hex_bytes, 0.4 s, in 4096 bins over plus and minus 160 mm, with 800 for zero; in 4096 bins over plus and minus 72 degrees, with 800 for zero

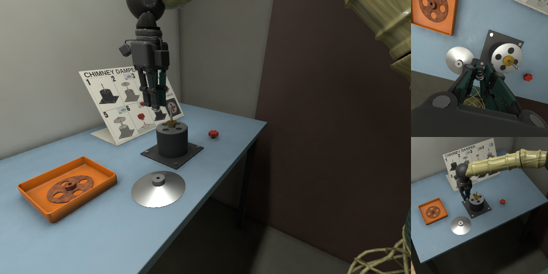R -139 150 522, 0 100 0, 52 0 85, 15. Camera 375, 1 45 89, 100 -3 0

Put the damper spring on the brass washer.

8F7BCD7DB800800800FFF
